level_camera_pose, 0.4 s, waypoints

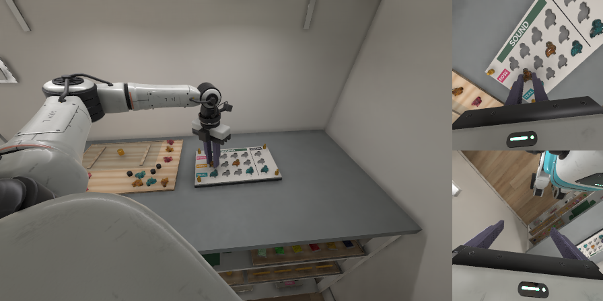R 321 102 -81, 0 100 0, -73 0 68, 128. L -50 444 478, 0 100 -1, 83 -1 -56, 23. Base. Head 43 39. Camera 485, 0 63 78, 100 0 0
R580526230500600500427500568128 L487611370500600499583499444023 B500500500 E500500

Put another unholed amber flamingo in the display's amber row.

L487613370500600499583499444000
